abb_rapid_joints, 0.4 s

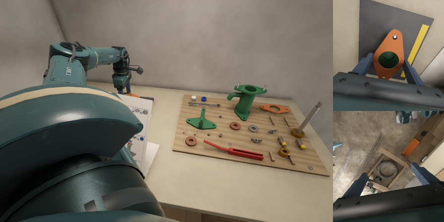R joints -4 119 20 109 122 -93 26, 357 -382 371, 0 0 -100, 0 100 0, 110. L joints 86 83 -111 44 -72 72 -86, 308 741 90, -1 1 -100, -70 -71 0, 75. Torso joints 420. Base. Head 54 40. Camera 79 69 558, 45 62 -64, 81 -58 0
T_ROB_R: MoveAbsJ [-4.2,119.1,19.8,108.5,122.2,-93.5,25.7], vmax, fine, tool0;
T_ROB_R: g_MoveTo 110.0;
T_ROB_L: MoveAbsJ [85.6,82.5,-111.3,43.7,-72.1,72.3,-86.0], vmax, fine, tool0;
T_ROB_L: g_MoveTo 75.0;
Set_torso [420.3];
Set_base [0.0,0.0,0.0];
Set_head [54.4,40.1];

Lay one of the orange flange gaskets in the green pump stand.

T_ROB_L: MoveAbsJ [84.4,82.0,-111.5,43.1,-70.9,71.4,-86.4], vmax, fine, tool0;
T_ROB_L: g_MoveTo 70.0;
Set_base [0.2,-0.2,0.0];
Set_head [54.3,40.1];
